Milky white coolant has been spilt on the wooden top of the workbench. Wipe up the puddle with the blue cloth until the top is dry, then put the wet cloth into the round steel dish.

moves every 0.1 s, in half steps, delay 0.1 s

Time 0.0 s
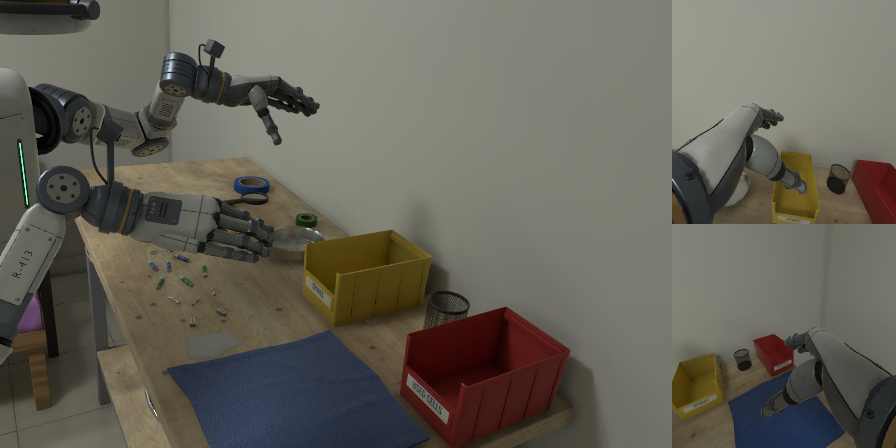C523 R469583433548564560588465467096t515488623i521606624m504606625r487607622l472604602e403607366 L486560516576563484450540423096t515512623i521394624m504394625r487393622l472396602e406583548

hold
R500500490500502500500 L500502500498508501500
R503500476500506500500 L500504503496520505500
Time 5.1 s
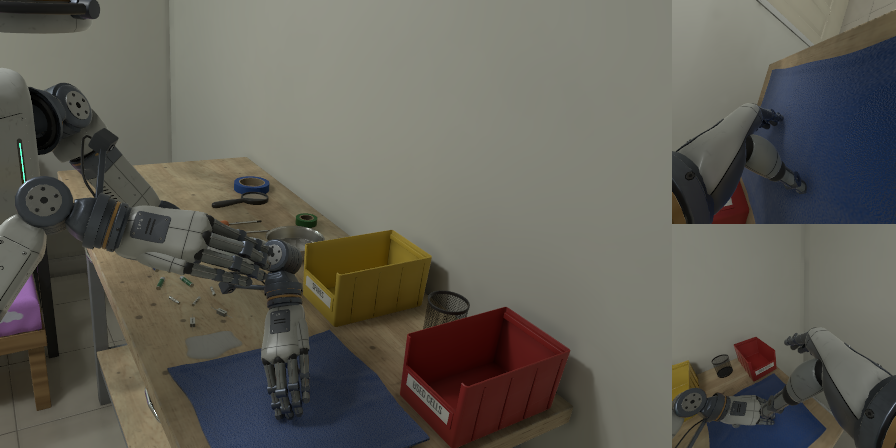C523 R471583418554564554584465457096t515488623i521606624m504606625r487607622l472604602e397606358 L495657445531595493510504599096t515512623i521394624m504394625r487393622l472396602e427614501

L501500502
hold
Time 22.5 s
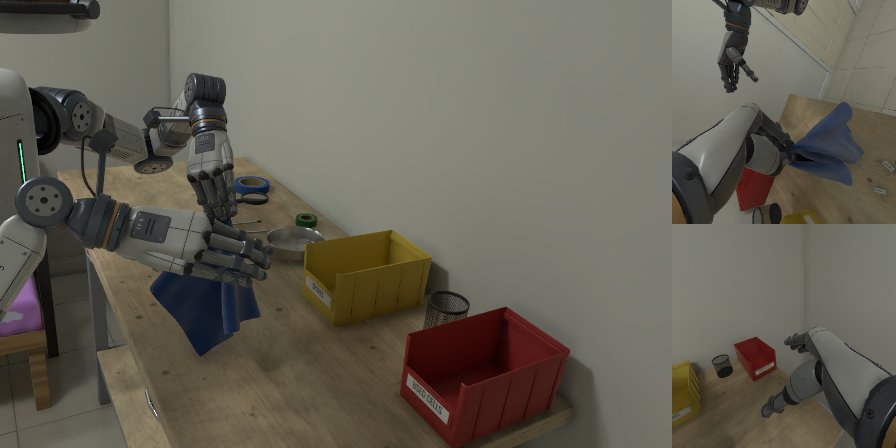C523 R471583418554564554584466457096t515488623i521606624m504606625r487607622l472604602e397606358 L457595482530595497497504600000t514468623i521453625m504454625r488453622l472414610e410590544

L515496602503462500500
L516500606503462500500e462516498
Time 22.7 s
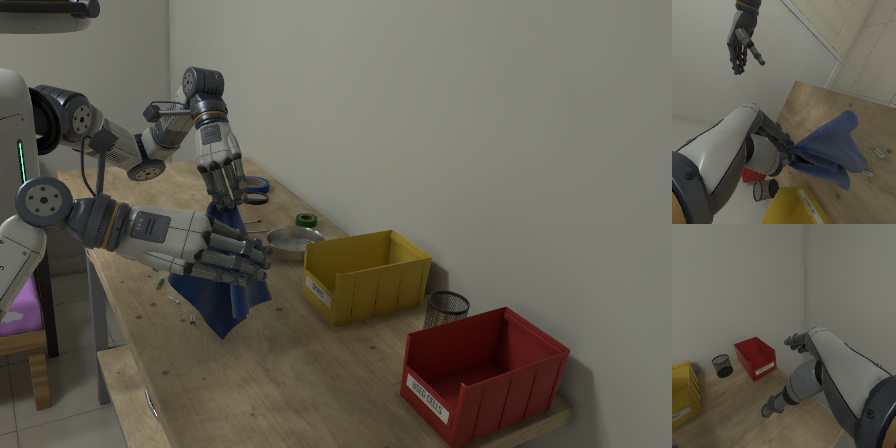C523 R471583418554564554584466457096t515488623i521606624m504606625r487607622l472604602e397606358 L458593493531595501483504598000t514468623i521453624m504454625r488453622l472414610e405594543

L519500604503462500500e465502505
L520500601504462499500e464492511
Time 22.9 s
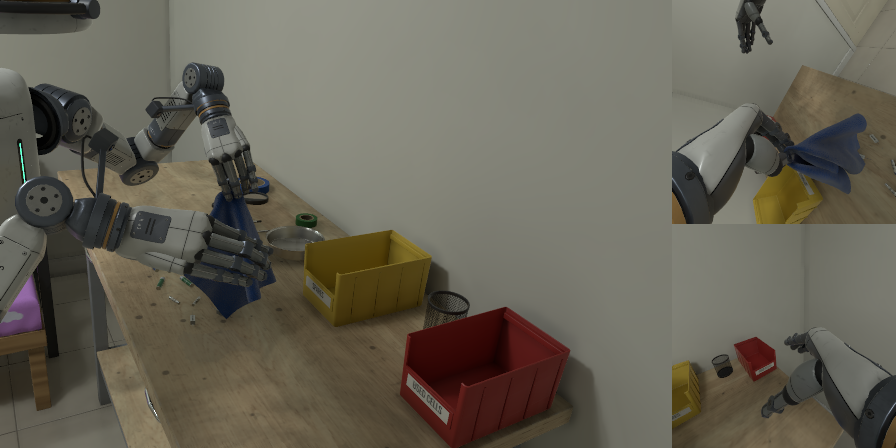C523 R471583418554564554584466457096t515488623i521606624m504606625r487607622l472604602e397606358 L460593504530595505470504595000t514468623i521453624m504454625r488453622l472414610e401596542

L522500602504462499500e469490512
L526500604504462499500e481492508
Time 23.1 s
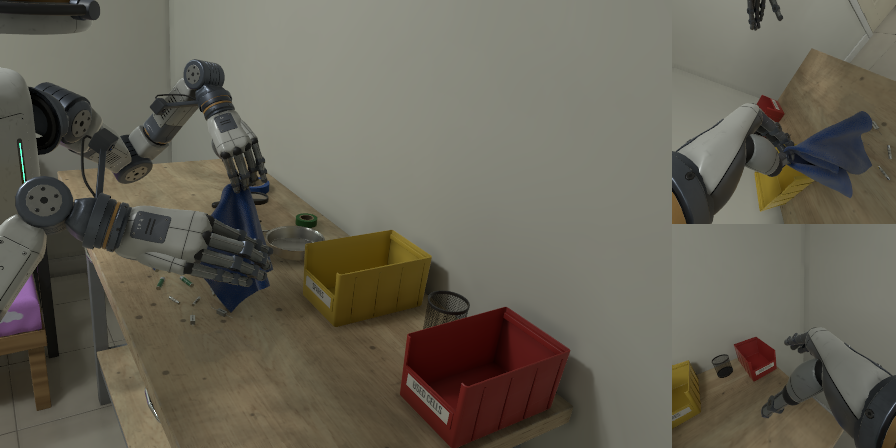C523 R471583418554564554584466457096t515488623i521606624m504606625r487607622l472604602e397606358 L462593515529595510457504590000t513468623i521453624m504454625r488453622l472414610e398596543

L528500603503462498500e493494505
L531502600503462498500e499492506
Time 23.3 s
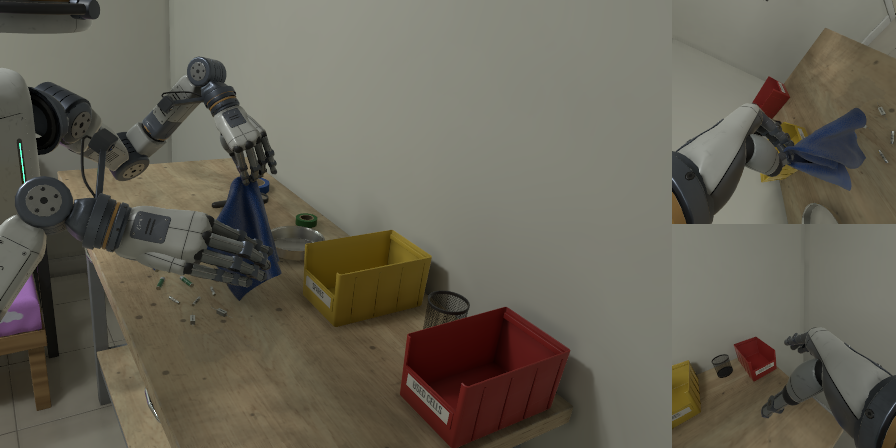C523 R471583418554564554584466457096t515488623i521606624m504606625r487607622l472604602e397606358 L465593529528595516442504581000t513468623i521453624m504454625r488453622l472414610e395595544

L534502601503462500500e503486508
L537504601503462500500e507482510
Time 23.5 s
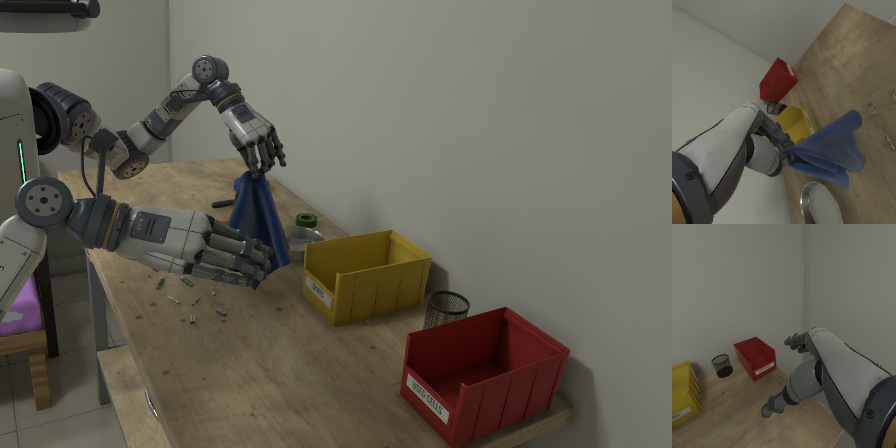C523 R471583418554564554584466457096t515488623i521606624m504606625r487607622l472604602e397606358 L468593537526595518434504575000t513468623i521453624m504453625r488453622l472414610e395594545

L538504600503462498500e510480510
L541504601503462498500
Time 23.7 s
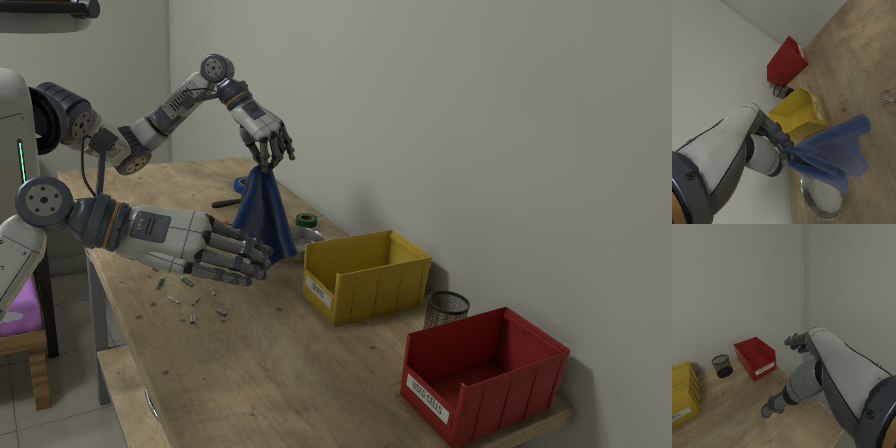C523 R471583418554564554584466457096t515488623i521606624m504606625r487607622l472604602e397606358 L472593548523595522424504565000t512468623i521453624m504453625r488453622l472414610e396592546

L542504598504464499500
L542504598504462499500
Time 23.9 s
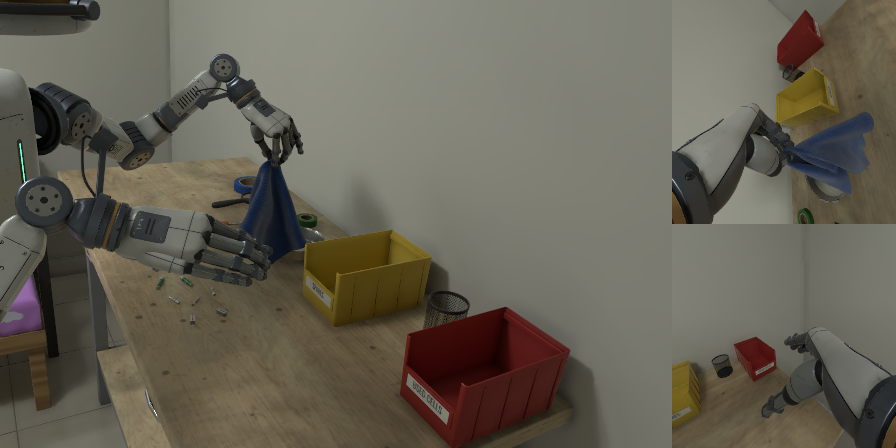C523 R471583418554564554584466457096t515488623i521606624m504606625r487607622l472604602e397606358 L476593559520595525416504554000t512468623i521454624m504453625r488453622l472414610e398590547

L540504592503464498500
L535504581503470498500
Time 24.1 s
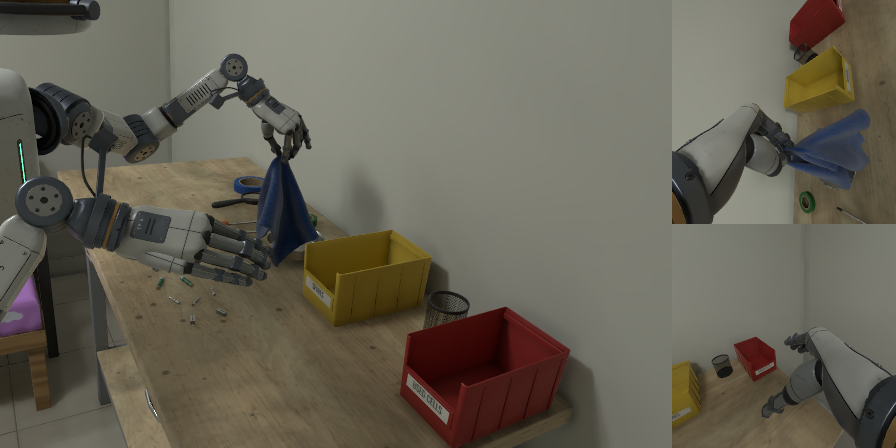C523 R471583418554564554584465457096t515488623i521606624m504606625r487607622l472604602e397606358 L480593569517594528409504542000t512468623i521454624m504453625r488453622l472414610e400586548

L528504564504476499500
L519504545504482499500
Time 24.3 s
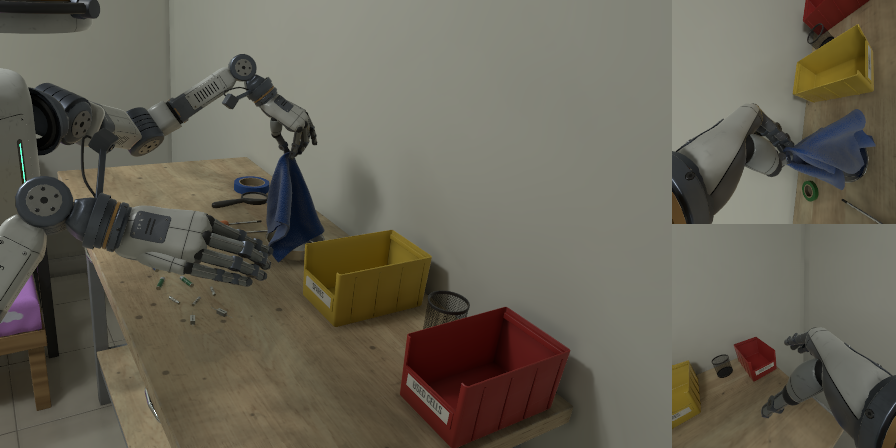C523 R471583418554564554584465457096t515488623i521606624m504606625r487607622l472604602e397606358 L483593577514594530406504533000t511468623i521454624m504453625r488453622l472414610e402582549

L511502526
L505500511502496499500
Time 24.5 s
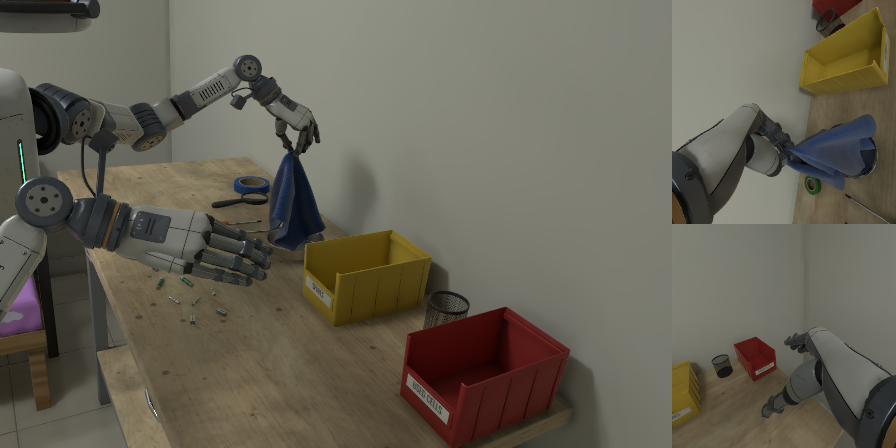C523 R471583418554564554584466457096t515488623i521606624m504606625r487607622l472604602e397606358 L485594582513594532404504527000t511468623i521454624m504453625r488453622l472414610e404580550

hold
hold
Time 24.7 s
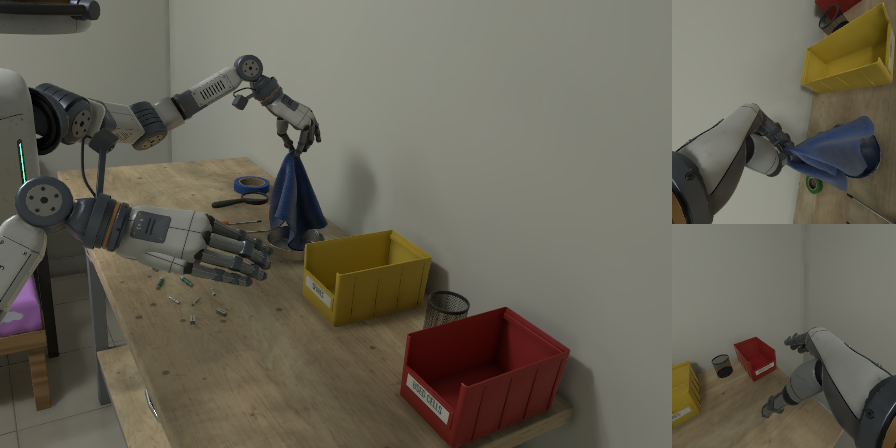C523 R471583418554564554584466457096t515488623i521606624m504606625r487607622l472604602e397606358 L485593582513594532404504526000t511468623i521454624m504453625r488453622l472414610e404579550

hold
hold
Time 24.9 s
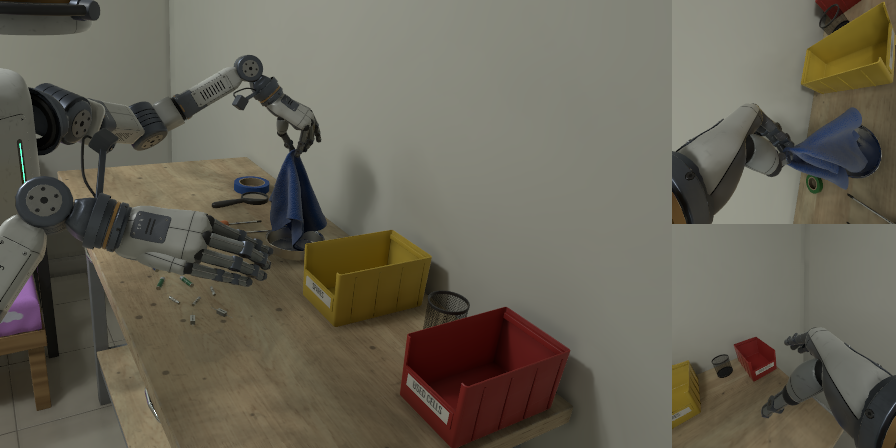C523 R471583418554564554584466457096t515488623i521606624m504606625r487607622l472604602e397606358 L485594582513594532404504526000t511468623i521454624m504453625r488453622l472414610e404579550

hold
hold
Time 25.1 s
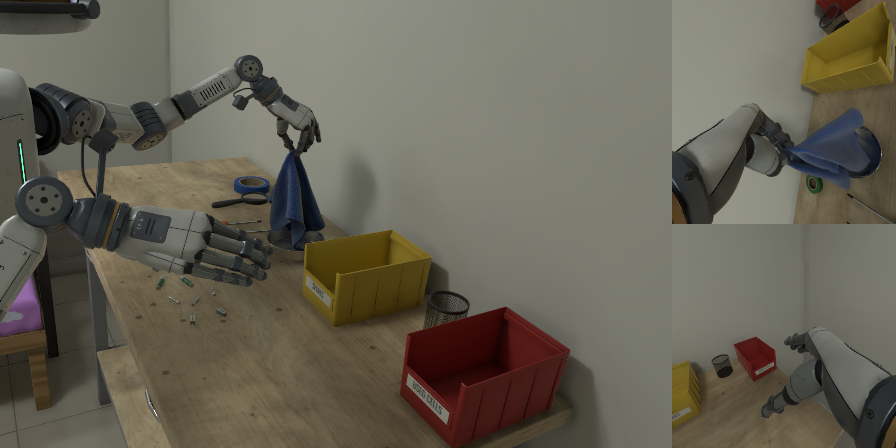C523 R471583418554564554584466457096t515488623i521606624m504606625r487607622l472604602e397606358 L485594582513594532404504526000t511468623i521454624m504453625r488453622l472414610e404579550

hold
hold
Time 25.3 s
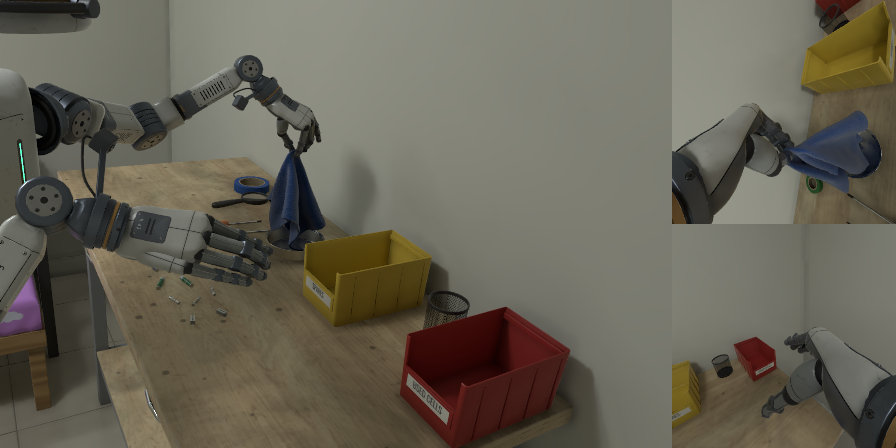C523 R471583418554564554584466457096t515488623i521606624m504606625r487607622l472604602e397606358 L485594582513594532404504526000t511468623i521454624m504453625r488453622l472414610e404579550

hold
hold
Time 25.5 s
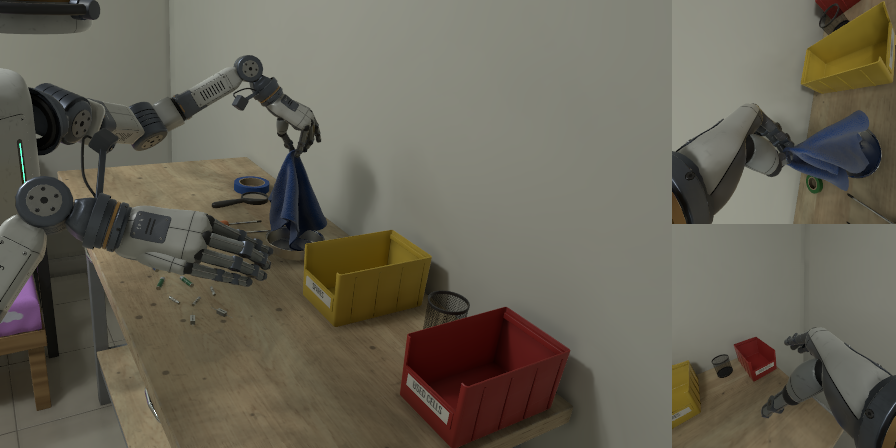C523 R471583418554564554584466457096t515488623i521606624m504606625r487607622l472604602e397606358 L485594582513594532404504526000t511468623i521454624m504453625r488453622l472414610e404579550

hold
hold
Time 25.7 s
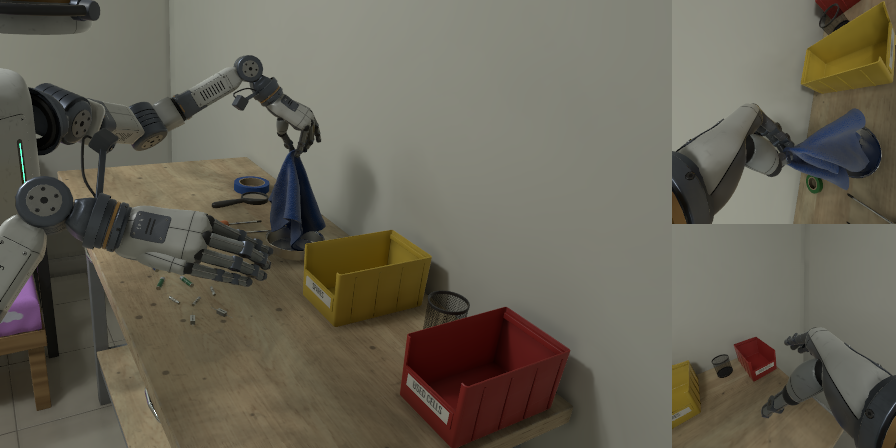C523 R471583418554564554584466457096t515488623i521606624m504606625r487607622l472604602e397606358 L485594582513594532404504526000t511468623i521454624m504453625r488453622l472414610e404579550

hold
hold
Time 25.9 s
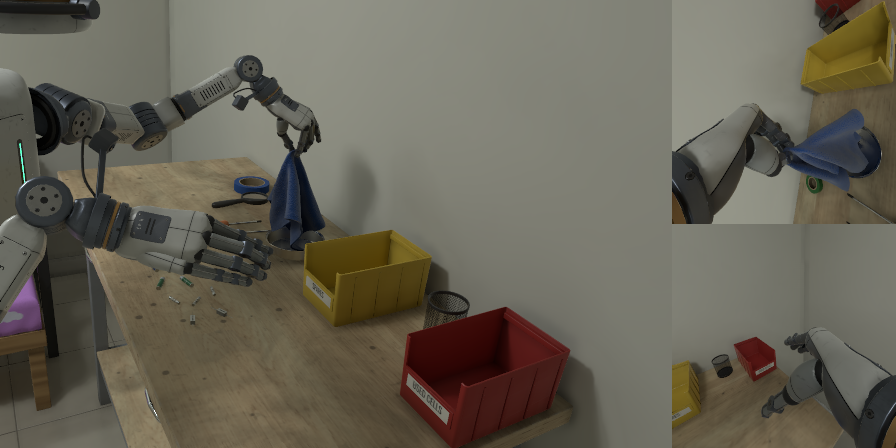C523 R471583418554564554584466457096t515488623i521606624m504606625r487607622l472604602e397606358 L485594582513594532404504526000t511468623i521454624m504453625r488453622l472414610e404579550

hold
hold
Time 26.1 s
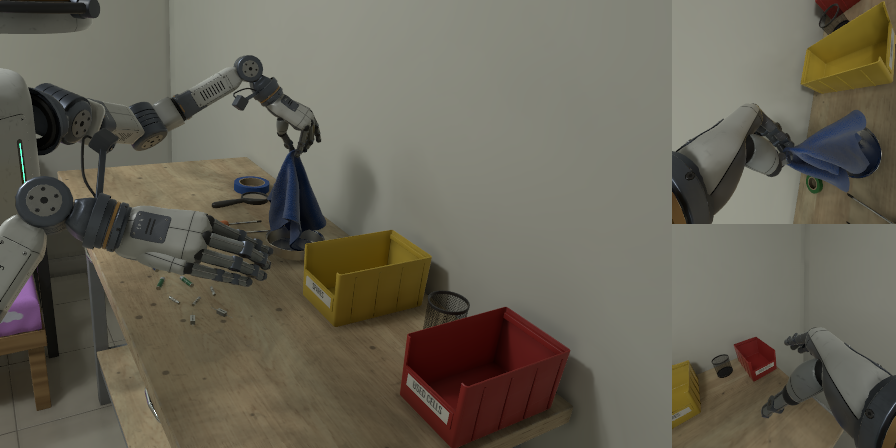C523 R471583418554564554584466457096t515488623i521606624m504606625r487607622l472604602e397606358 L485594582513594532404504526000t511468623i521454624m504453625r488453622l472414610e404579550

hold
hold
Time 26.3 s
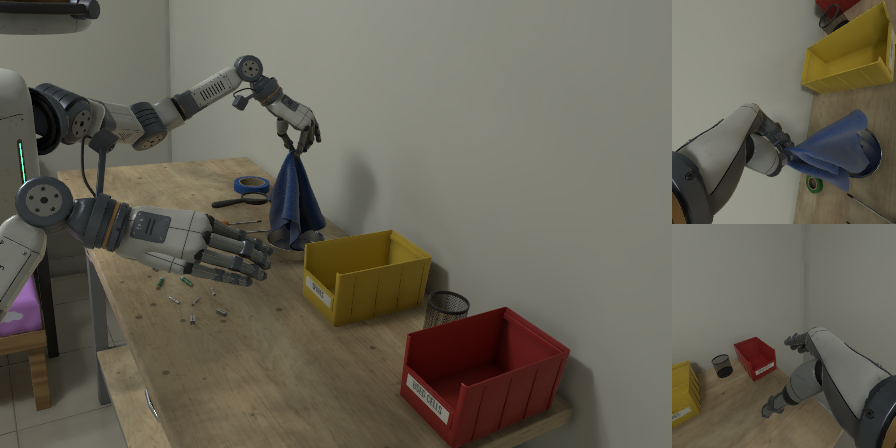C523 R471583418554564554584466457096t515488623i521606624m504606625r487607622l472604602e397606358 L485594582513594532404504526000t511468623i521454624m504453625r488453622l472414610e404579550

hold
hold
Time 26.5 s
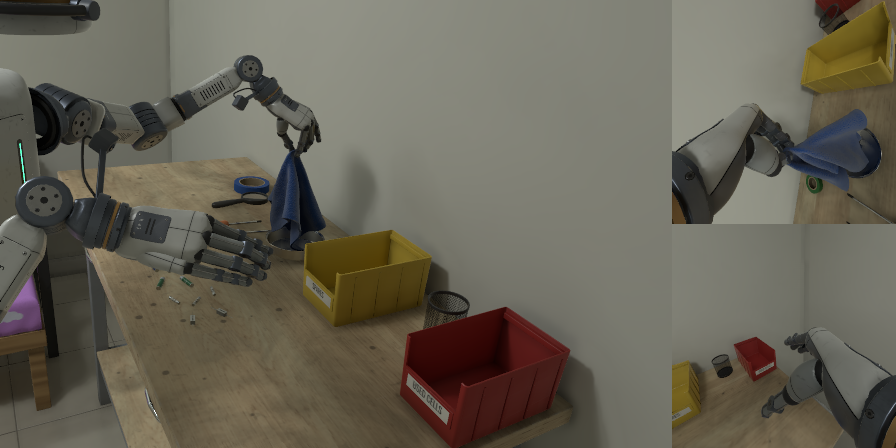C523 R471583418554564554584466457096t515488623i521606624m504606625r487607622l472604602e397606358 L485594582513594532404504526000t511468623i521454624m504453625r488453622l472414610e404579550

L497506485
L493512466
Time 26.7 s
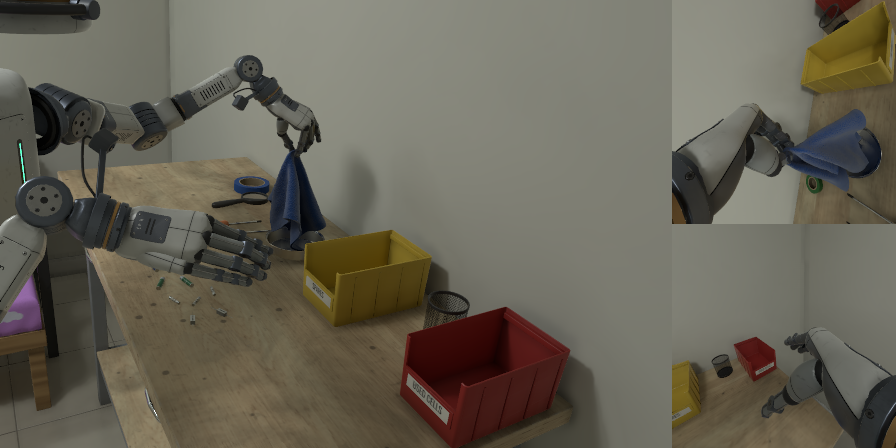C523 R471583418554564554584466457096t515488623i521606624m504606625r487607622l472604602e397606358 L485594582513594532404504526000t511468623i521454624m504453625r488453622l472414610e404579550

L490518448
L488524440
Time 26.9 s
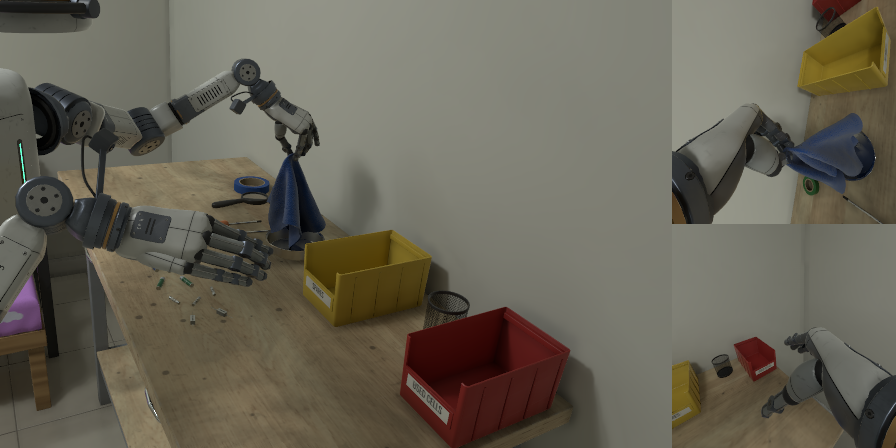C523 R471583418554564554584466457096t515488623i521606624m504606625r487607622l472604602e397606358 L484595577513594532404504526000t511468623i521454624m504453625r488453622l472414610e403582549

L488542448
L493556469
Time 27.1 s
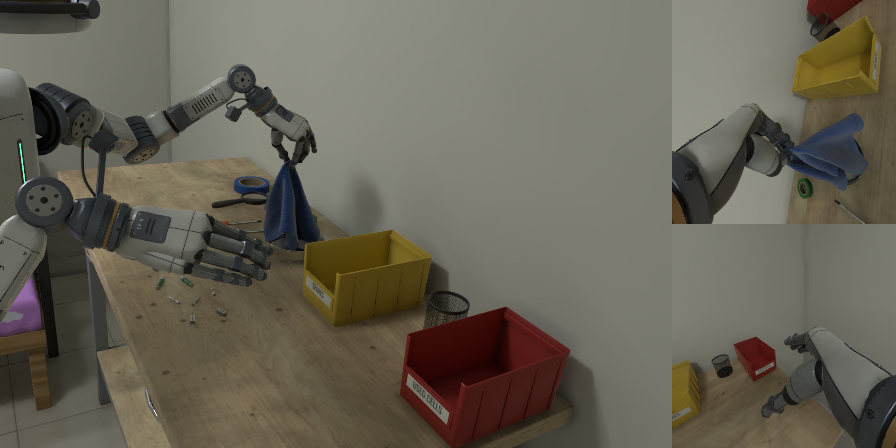C523 R471583418554564554584466457096t515488623i521606624m504606625r487607622l472604602e397606358 L483599571513594533404504526000t511468623i521454624m504453625r488453622l472414610e400586548

L501552504
L507542534
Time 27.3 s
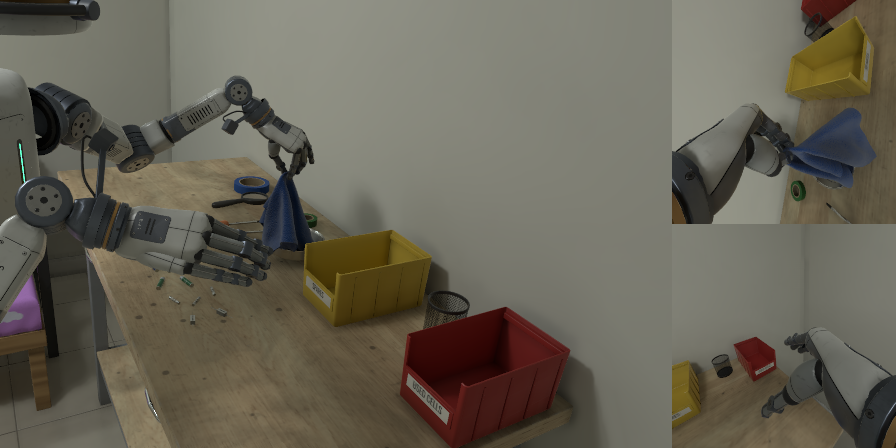C523 R471583418554564554584466457096t515488623i521606624m504606625r487607622l472604602e397606358 L483605569513594533404504526000t511468623i521454624m504453625r488453622l472414610e398591546

L509524555
L510512566
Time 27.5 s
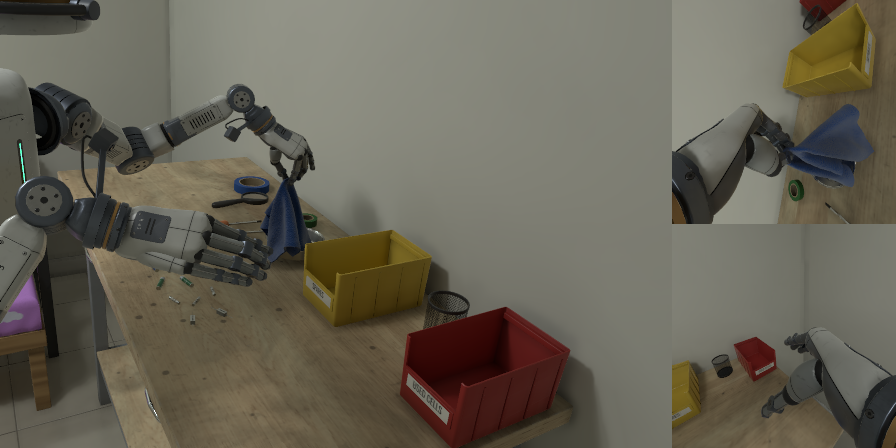C523 R471583418554564554584466457096t515488623i521606624m504606625r487607622l472604602e397606358 L483609574513594532404504526000t511468623i521454624m504453625r488453622l472414610e398592546

L511506568
L512508562
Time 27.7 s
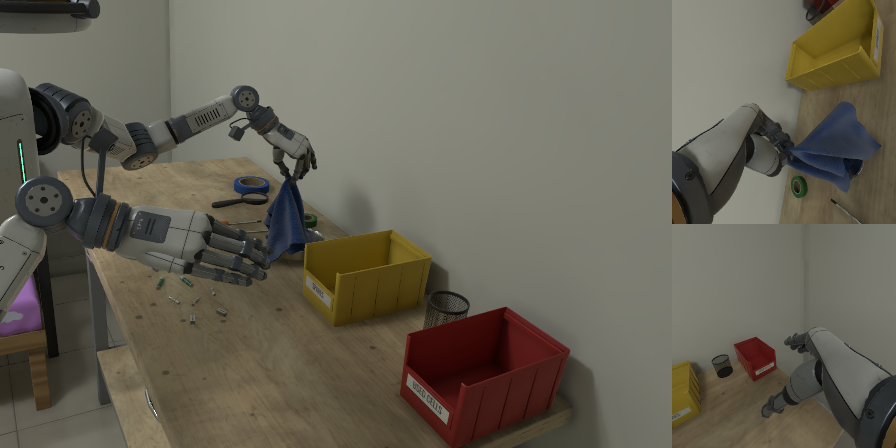C523 R471583418554564554584465457096t515488623i521606624m504606625r487607622l472604602e397606358 L485610581513594532404504526000t511468623i521454624m504453625r488453622l472414610e400590546

L509524540
L505542514
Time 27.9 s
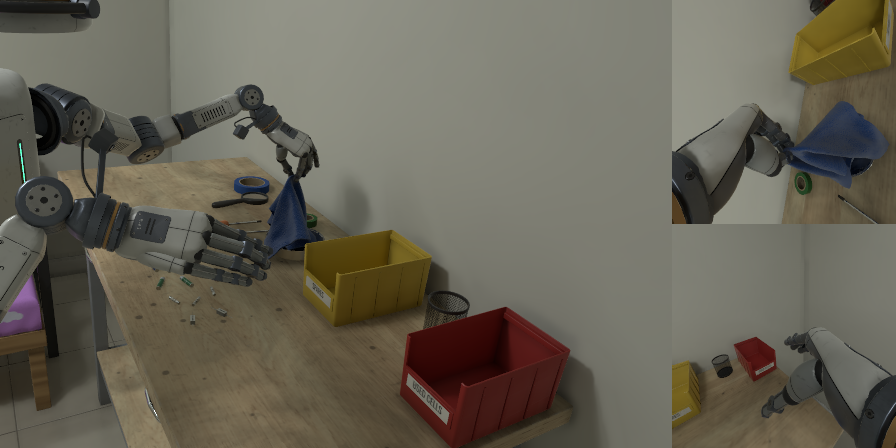C523 R471583418554564554584465457096t515488623i521606624m504606625r487607622l472604602e397606358 L486611587513594532404504526000t511468623i521454624m504453625r488453622l472414610e403586548

L501556492
L501560480
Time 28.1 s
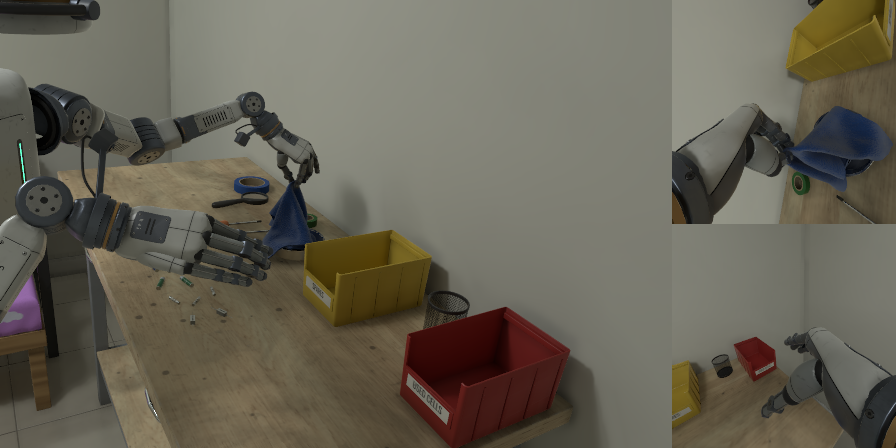C523 R471583418554564554584466457096t515488623i521606624m504606625r487607622l472604602e397606358 L486616588513594532404504526000t511468623i521454624m504453625r488453622l472414610e404587547

L500562478
L499560481
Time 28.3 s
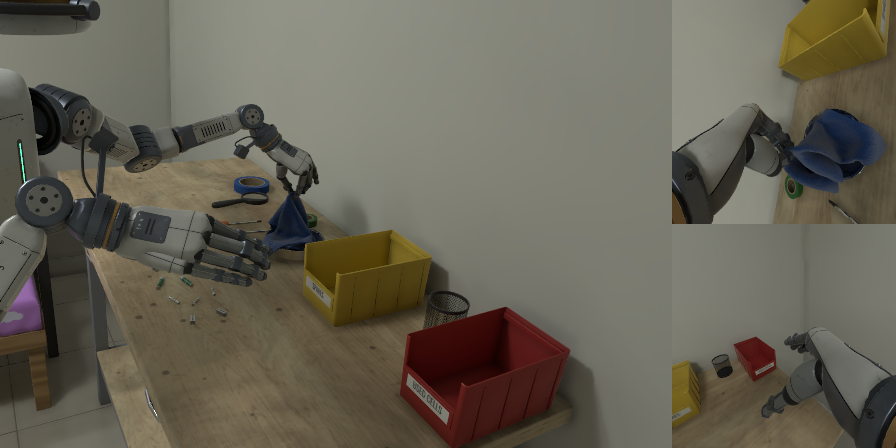C523 R471583418554564554584466457096t515488623i521606624m504606625r487607622l472604602e397606358 L486623586513594532404504526000t511468623i521454624m504453625r488453622l472414610e402590546

L499560484
L500560486
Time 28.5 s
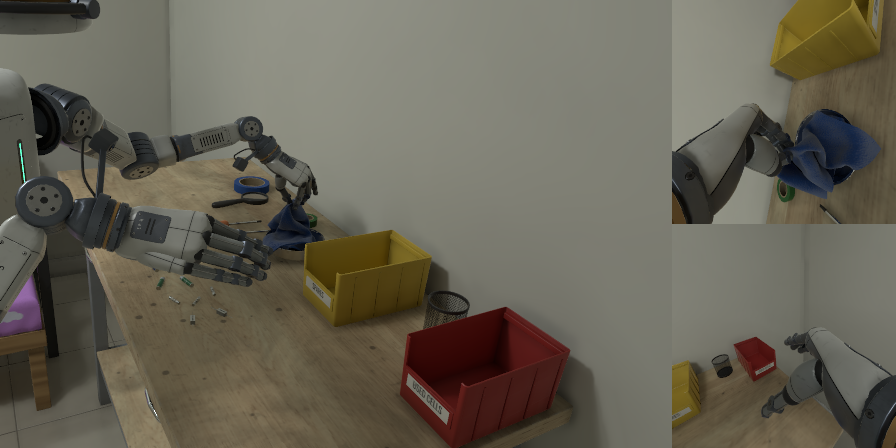C523 R471583418554564554584466457096t515488623i521606624m504606625r487607622l472604602e397606358 L486630584513594532404504526000t511468623i521454624m504453625r488453622l472414610e401594544

L501560487
L499558488
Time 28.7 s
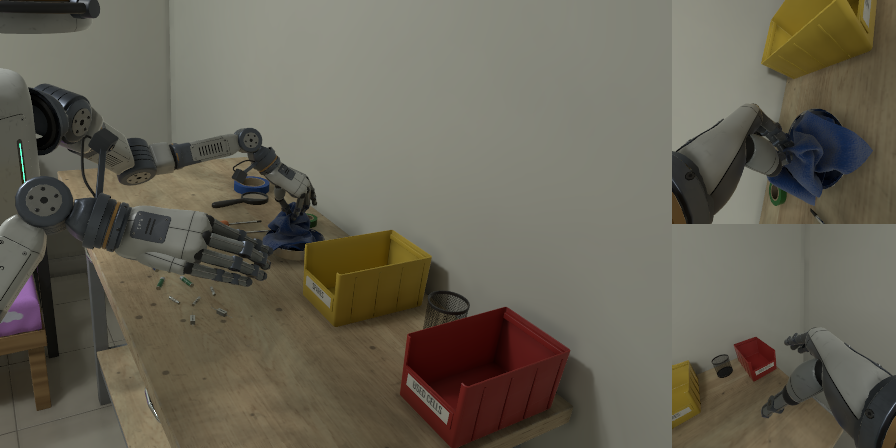C523 R471583418554564554584466457096t515488623i521606624m504606625r487607622l472604602e397606358 L486638582513594532404504526000t511468623i521454624m504453625r488453622l472414610e401598541

L500548490
L499536491
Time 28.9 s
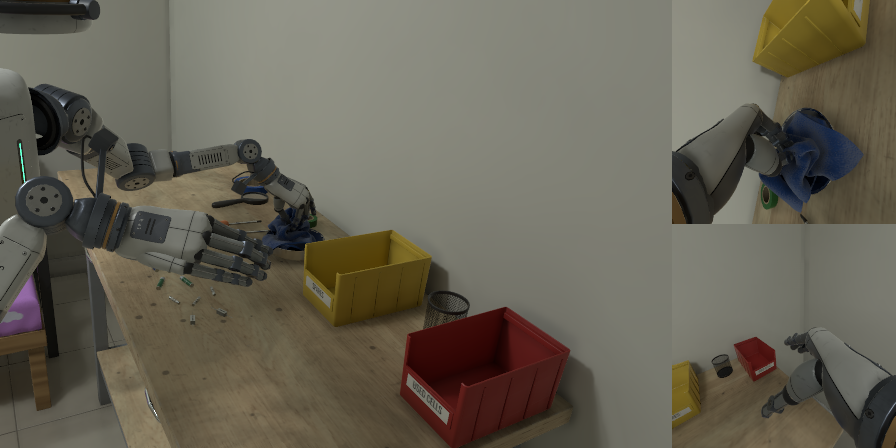C523 R471583418554564554584466457096t515488623i521606624m504606625r487607622l472604602e397606358 L486642581513594532404504526000t511468623i521454624m504453625r488453622l472414610e401599541

L499522496
hold
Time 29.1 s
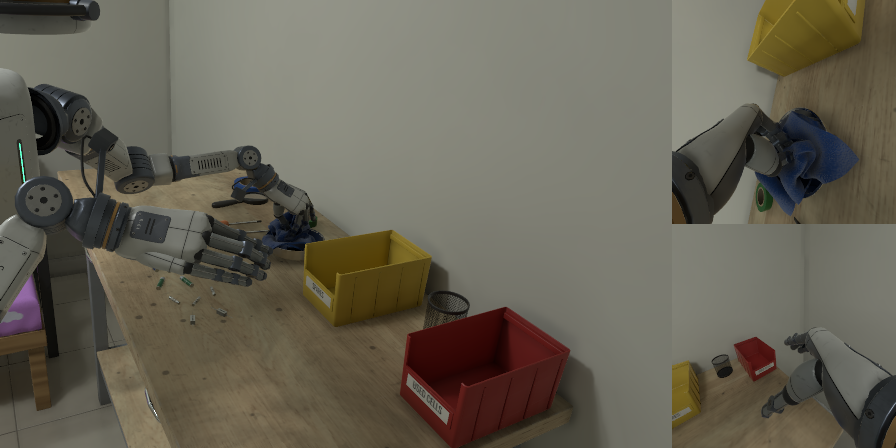C523 R471583418554564554584465457096t515488623i521606624m504606625r487607622l472604602e397606358 L486645581513594533404504526000t511468623i521454624m504453625r488453622l472414610e401601539

hold
hold
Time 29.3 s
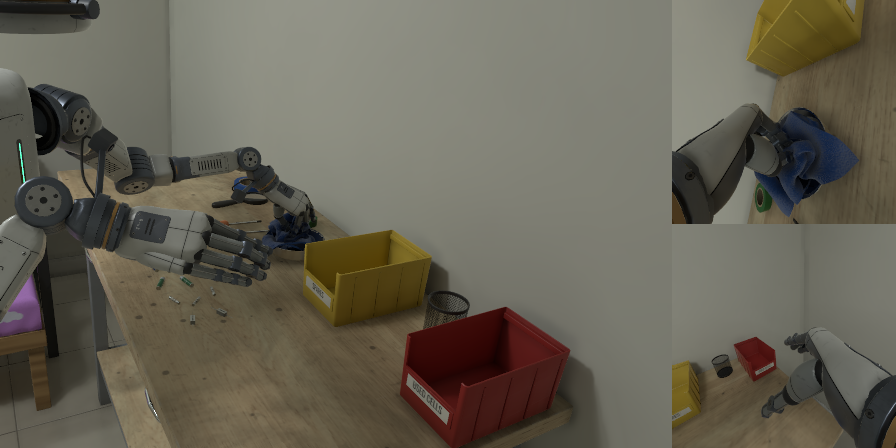C523 R471583418554564554584465457096t515488623i521606624m504606625r487607622l472604602e397606358 L486645581513594533404504526000t511468623i521454624m504453625r488453622l472414610e401601539

hold
hold
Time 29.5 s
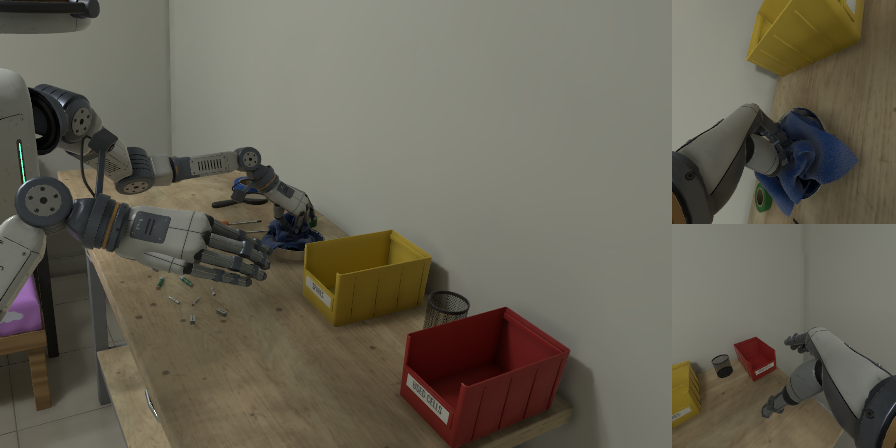C523 R471583418554564554584466457096t515488623i521606624m504606625r487607622l472604602e397606358 L486645581513594533404504526000t511468623i521454624m504453625r488453622l472414610e401601539

hold
hold
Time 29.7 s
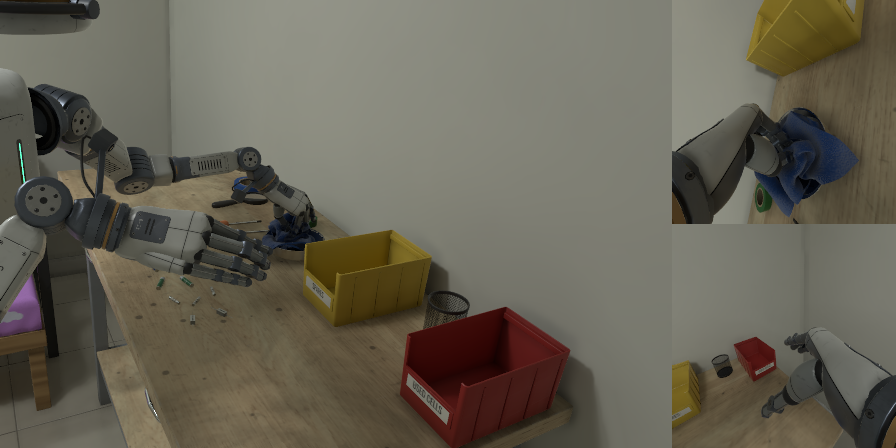C523 R471583418554564554584466457096t515488623i521606624m504606625r487607622l472604602e397606358 L486645581513594533404504526000t511468623i521454624m504453625r488453622l472414610e401601539

L497502500t507468486i498515492m501508495r499498500
L497498500t505486496i500497500m499492500r499488502
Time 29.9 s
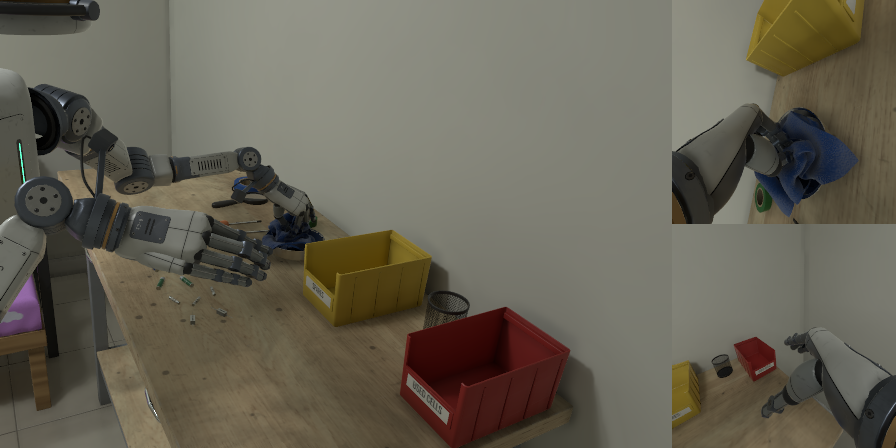C523 R471583418554564554584466457096t515488623i521606624m504606625r487607622l472604602e397606358 L486645580513594533404504526000t511468623i521454624m505453625r488452622l472414610e401601539

Lt504511501i500473502m498475502r499471501
L500500500t503523502i500468502m498470501r499469501
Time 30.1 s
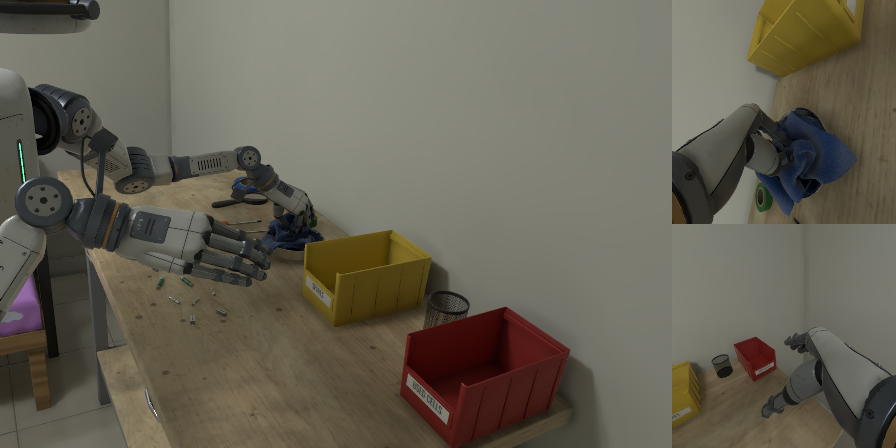C523 R471583418554564554584466457096t515488623i521606624m504606625r487607622l472604602e397606358 L486644580513594533404504526002t512466623i521450625m506447626r487446623l472414610e401601539

Lt503528502i499472500m499477499r499480499
L500500500t503524500i500484499m500486498r501494499
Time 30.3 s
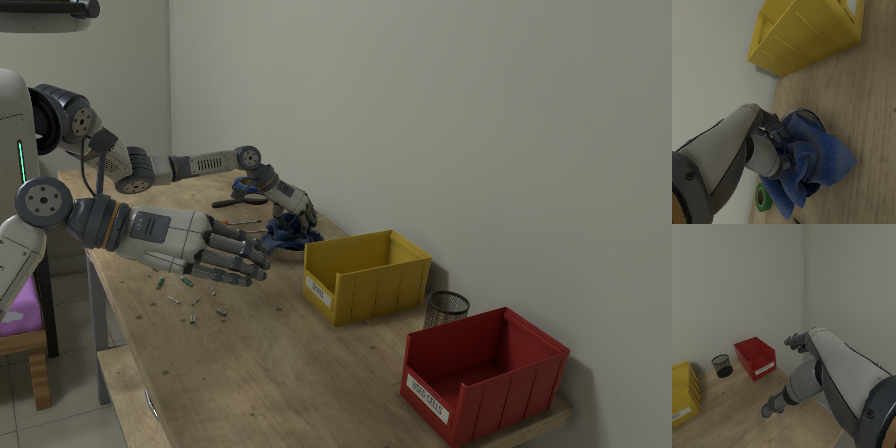C523 R471583418554564554584466457096t515488623i521606624m504606625r487607622l472604602e397606358 L486644580513594533404504526044t513482625i521423626m504423626r486421623l472414610e401601540

L497500500t503517499i500494499r501495498
Lt503513499r501496499
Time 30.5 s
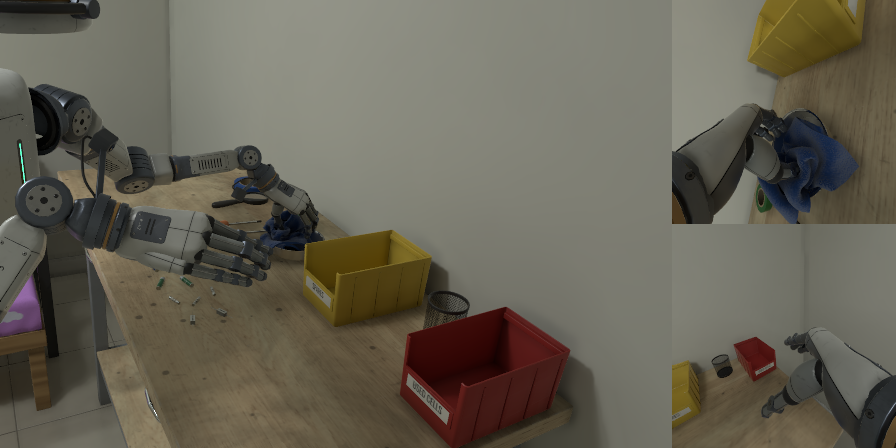C523 R471583418554564554584466457096t515488623i521606624m504606625r487607622l472604602e397606358 L487644580513594533404504526056t514490624i521418625m504419625r487421622l472414610e401600540

L497500502
L498496501t501497500i500502500m500501500r500505500l500506499
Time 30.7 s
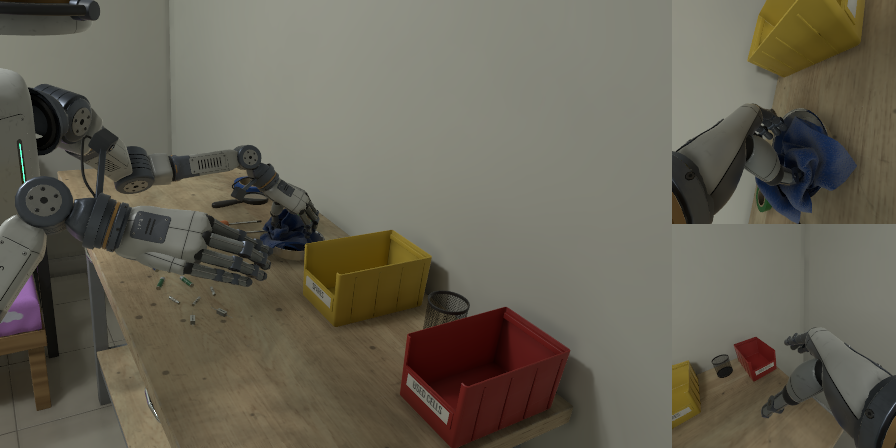C523 R471583418554564554584466457096t515488623i521606624m504606625r487607622l472604602e397606358 L486644580513594533404504527063t515496624i521417625m504417625r487417622l472414610e401600540

L500484500t500485501i500506500m500504500
L502472499t501475499i500511499m500506499
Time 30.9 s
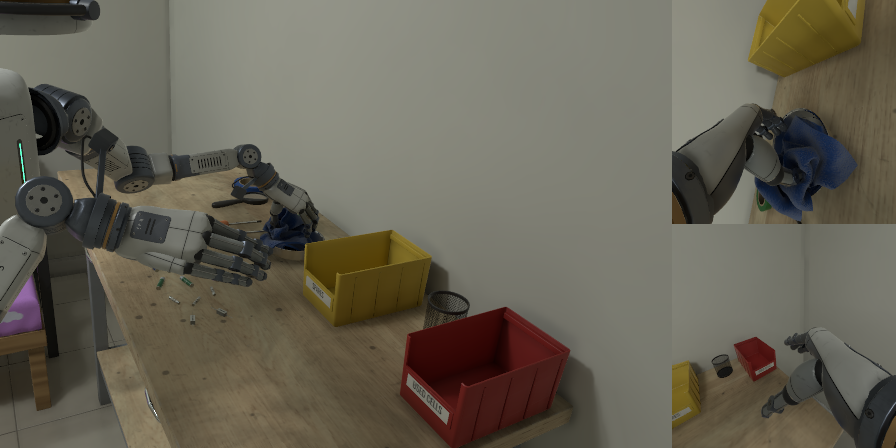C523 R471583418554564554584466457096t515488623i521606624m504606625r487607622l472604602e397606358 L486643580513594532404504526061t515495624i521418625m504418625r487420622l472419609e401600540

L504456499t501475497i500511499m500507499r500503500l500502500
L507442500t500506500i500494500m500496500r500494500l500494500
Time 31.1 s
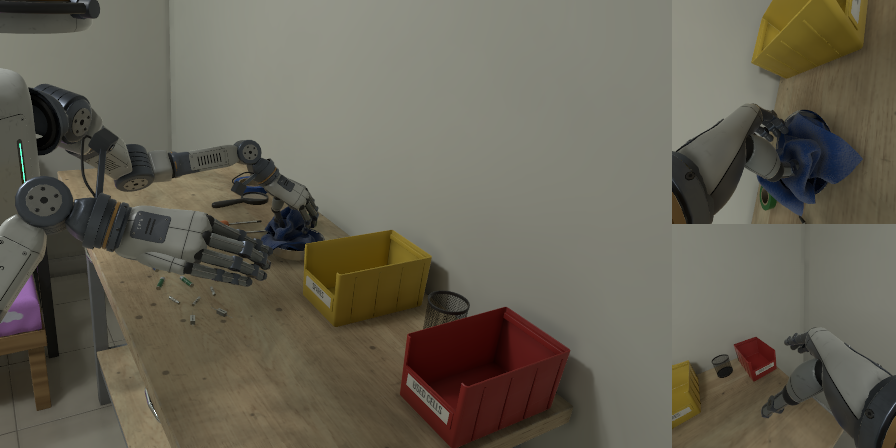C523 R471583418554564554584466457096t515488623i521606624m504606625r487607622l472604602e397606358 L486638580513594532404504526034t516475623i521427624m504423624r487423622l472421609e400599541

L506436498m500494501
L499436496
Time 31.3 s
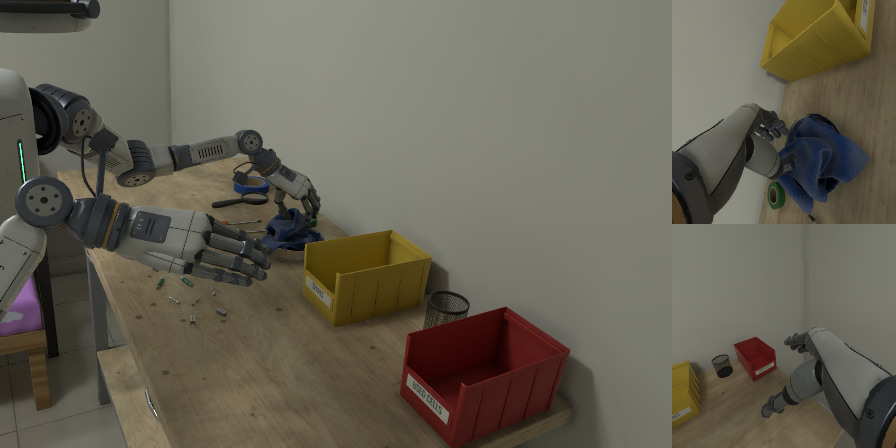C523 R471583418554564554584466457096t515488623i521606624m504606625r487607622l472604602e397606358 L487633580513594532404504526042t516479624i521423625m504420625r487420622l472417609e400598542

L493436490
L485434486
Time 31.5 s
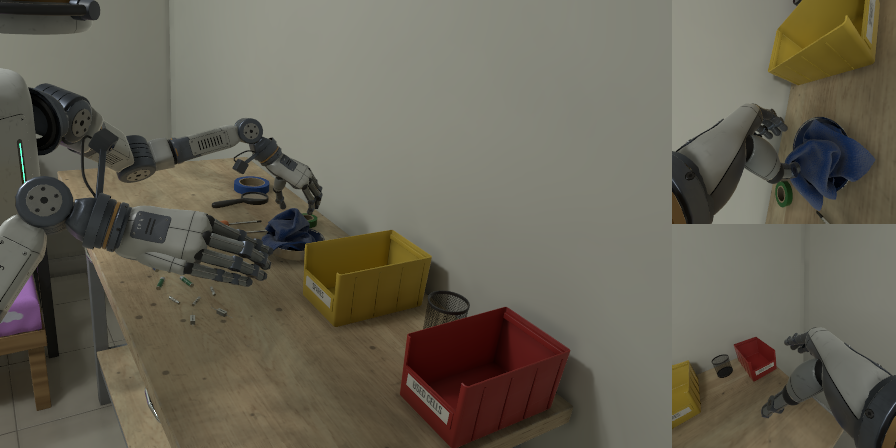C523 R471583418554564554584466457096t515488623i521606624m504606625r487607622l472604602e397606358 L487626579513594532404504526055t515489624i521418625m504417625r487416622l472415609e400595543

L472432478
L462430470
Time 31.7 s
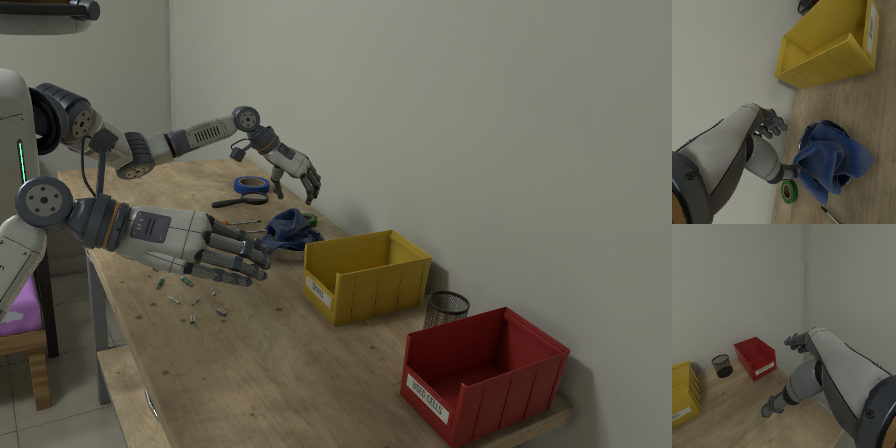C523 R471583418554564554584466457096t515488623i521606624m504606625r487607622l472604602e397606358 L485619577513594533404504526057t515489624i521418625m504417625r487416622l472415609e399594544

L462440470
L467450474
